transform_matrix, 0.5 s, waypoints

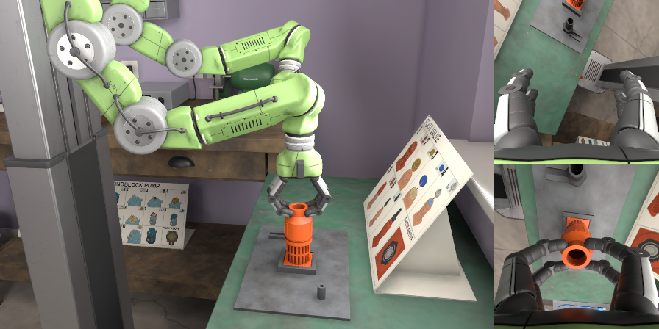R 472 -89 129, 0 0 -100, 99 14 0, 22, tips 18 -19 130, 18 18 130, -18 18 130, -18 -19 130. L 404 214 235, -8 -46 -88, -89 -37 27, 126, tips 18 74 147, 18 -74 147, -18 -74 147, -18 74 147. Base. Camera 536 -963 564, -18 92 -34, 98 18 -3
right matrix: -0.144 0.990 -0.003 0.472 0.990 0.144 -0.003 -0.089 -0.003 -0.004 -1.000 0.129; gripper: 0.022; thumb: 0.018 -0.019 0.130; index: 0.018 0.018 0.130; middle: -0.018 0.018 0.130; ring: -0.018 -0.019 0.130
left matrix: 0.456 -0.886 -0.079 0.404 -0.805 -0.373 -0.461 0.214 0.379 0.274 -0.884 0.235; gripper: 0.126; thumb: 0.018 0.074 0.147; index: 0.018 -0.074 0.147; middle: -0.018 -0.074 0.147; ring: -0.018 0.074 0.147
base: 0.000 0.000 0.000

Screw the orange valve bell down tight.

right matrix: -0.038 0.999 -0.002 0.472 0.999 0.038 0.001 -0.089 0.001 -0.002 -1.000 0.130; gripper: 0.019; ring: -0.018 -0.018 0.130
left matrix: 0.456 -0.886 -0.079 0.404 -0.805 -0.374 -0.460 0.214 0.378 0.274 -0.884 0.235
